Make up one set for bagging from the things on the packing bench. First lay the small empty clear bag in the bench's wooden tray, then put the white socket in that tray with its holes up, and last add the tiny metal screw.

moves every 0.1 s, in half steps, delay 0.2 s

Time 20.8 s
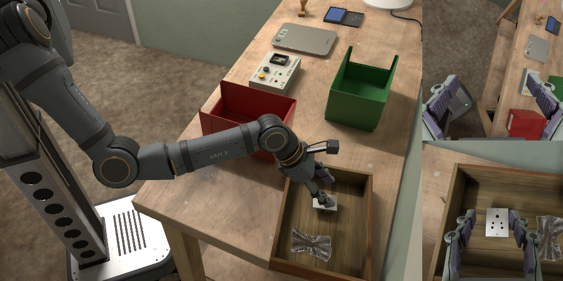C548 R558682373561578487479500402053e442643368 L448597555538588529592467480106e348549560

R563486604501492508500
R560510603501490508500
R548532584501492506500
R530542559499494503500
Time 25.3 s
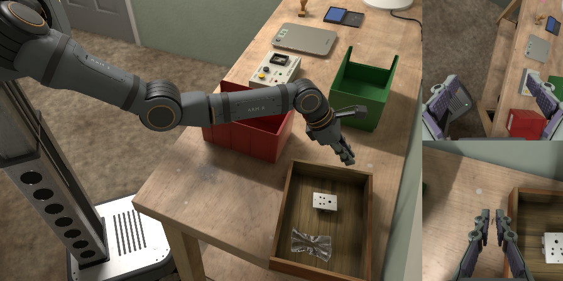C548 R576685397556582485474500403017e464630396 L449597555538588529592467480106e348549560

R493504499498520496500
hold
R497498497500504500500
hold
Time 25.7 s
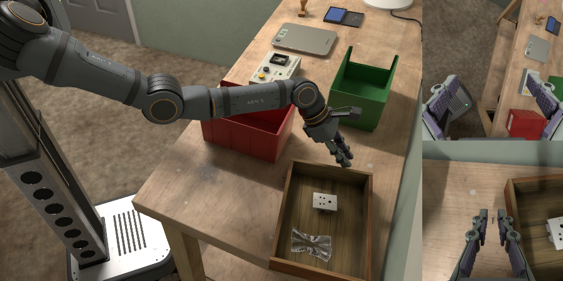C548 R575687398554580474456500410017e464629400 L449597555538588529592467480106e348549560

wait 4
R497498497
hold
hold
R497512497498496496500
R498528496498490495500
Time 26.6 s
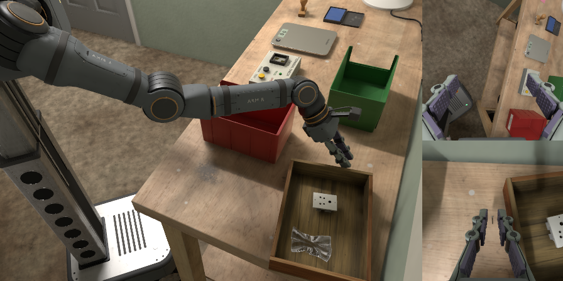C548 R575687398554580473455500411017e465628400 L449597555538588529592467480106e348549560

R498538496498490495500
R498534496
R497528499
R497524499499498498500
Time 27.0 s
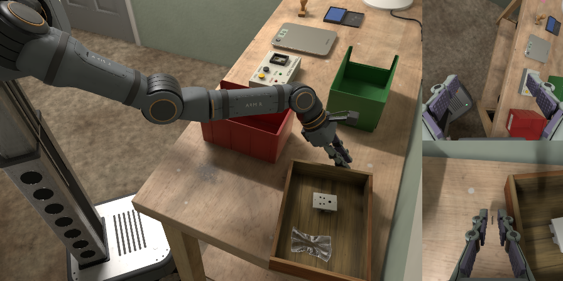C548 R575691397557578474458500409017e464629400 L449597555538588529592467480106e348549560

hold
R496506500
hold
hold
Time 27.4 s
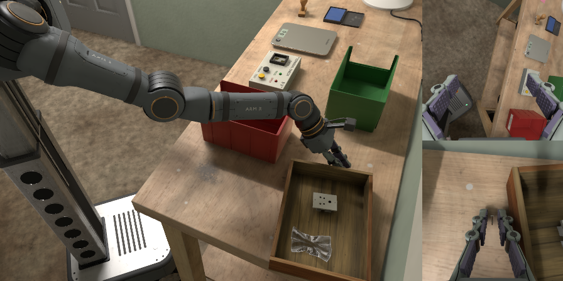C548 R575695397558578475460500408017e465628400 L449597555538588529592467480106e348549560

R495504498501500502491
R497504497501500502491
R497504497501500502491
hold
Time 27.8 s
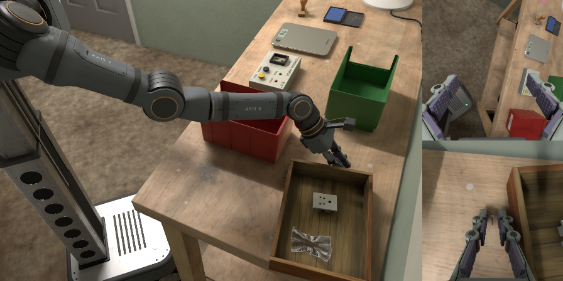C548 R575695397558577475460500408017e465628400 L448597555538588529592467480106e348549560

R497504497500500500492
hold
hold
R497502497
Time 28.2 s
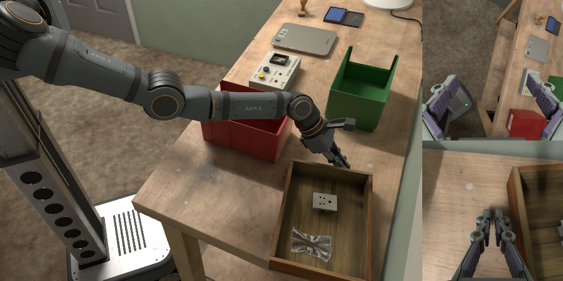C548 R575696397558577475460500408005e465627400 L448597555538588529592467480106e348549560

hold
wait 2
R497498497
R497480497
R496456495
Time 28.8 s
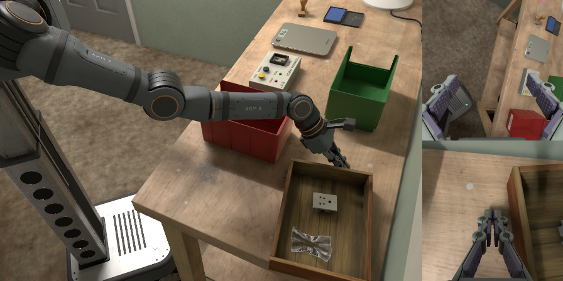C548 R575696397558577475460500408002e465627400 L448597555538588529592467480106e348549560

R496432491
R495424489501498502500
R496442491
hold
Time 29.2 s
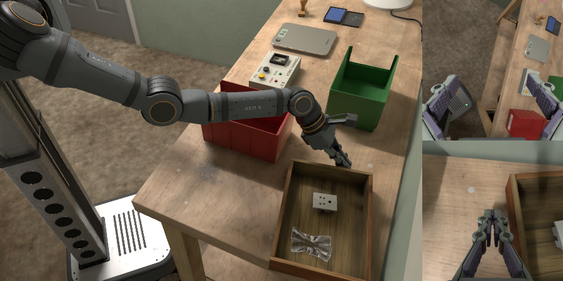C548 R575690397558578475460500408002e463631399 L449597555538588529592467480106e348549560

hold
hold
hold
hold
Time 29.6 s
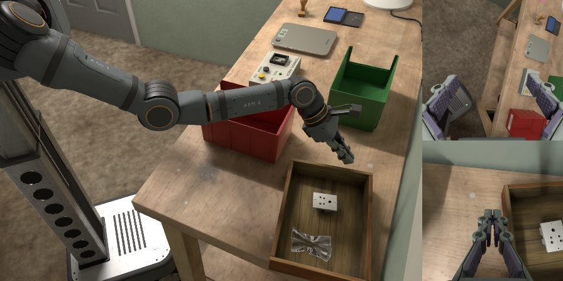C548 R575683396557578475461500408002e462632397 L448597555538588529592467480106e348549560

R495472483502500499500
R492450462503500501500
R486444428503502503500
R480460400504502505500
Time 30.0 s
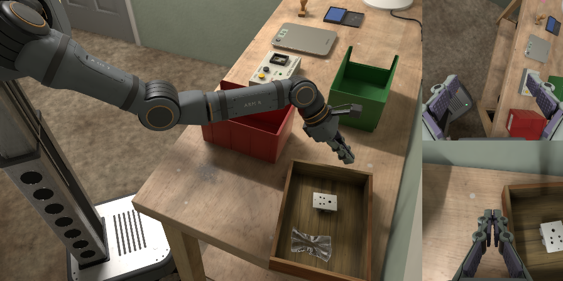C548 R575683396557578475461500408002e462632397 L449597555538588529592467480106e348549560

R477486381503504507500
R473508374503506507500
R470530378501508508500
R469548385502510510500
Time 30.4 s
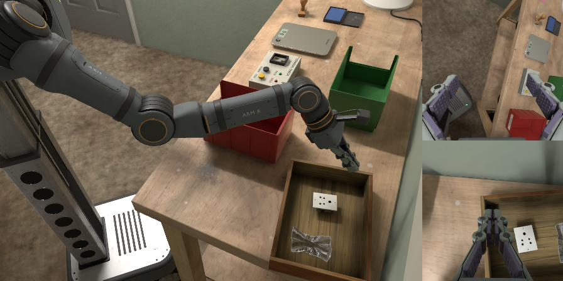C548 R572675381555580477460501408002e460633386 L449597555538588529592467480106e348549560

R471562399504508509500
R475572417503508507500
R480570443
R488556468501502502512
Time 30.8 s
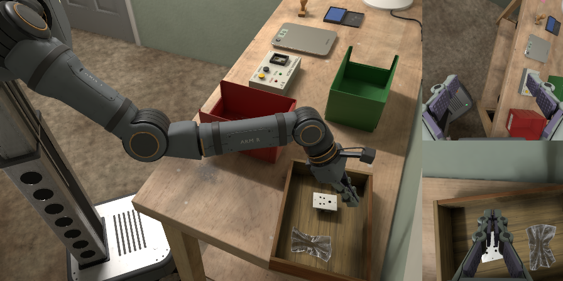C548 R568683361550583476455500411002e458632375 L449597555538588529592467480106e348549560

R493534488
R497514497
hold
hold
